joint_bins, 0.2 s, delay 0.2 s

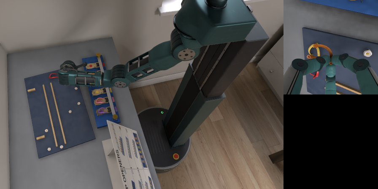R joints 16 38 51 -58 -80 -80, 570 -276 64, 13 -33 -93, 27 92 -29, 3, tips 0 -9 152, 9 5 152, -9 5 152. Torso joints 714. Base. Camera 419 488 1135, -19 -46 -87, -97 24 9

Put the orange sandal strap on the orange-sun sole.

131 125 135 138 123 152 0 128 128 128 128 128 128 128 128 128 128 128 128 128
